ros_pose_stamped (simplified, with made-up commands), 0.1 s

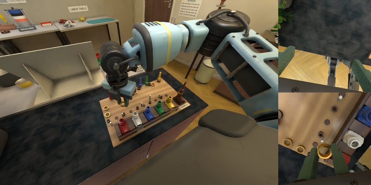R 467 -92 130, 1 0 -100, -77 -64 -1, 25. L 438 271 261, 0 0 -100, 0 -100 0, 110. Base. Head -29 48. Camera 223 -38 463, 59 -32 -74, -48 -88 0
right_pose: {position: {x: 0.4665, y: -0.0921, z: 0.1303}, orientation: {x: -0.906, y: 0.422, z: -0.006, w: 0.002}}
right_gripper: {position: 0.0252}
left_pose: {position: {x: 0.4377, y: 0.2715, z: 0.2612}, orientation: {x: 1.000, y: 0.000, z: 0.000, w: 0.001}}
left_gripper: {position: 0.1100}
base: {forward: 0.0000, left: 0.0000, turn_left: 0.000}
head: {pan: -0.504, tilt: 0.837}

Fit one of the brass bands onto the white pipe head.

right_pose: {position: {x: 0.4264, y: -0.1133, z: 0.1253}, orientation: {x: -0.906, y: 0.423, z: -0.002, w: -0.001}}
right_gripper: {position: 0.0000}
left_pose: {position: {x: 0.4376, y: 0.2715, z: 0.2615}, orientation: {x: 1.000, y: 0.000, z: 0.000, w: 0.000}}
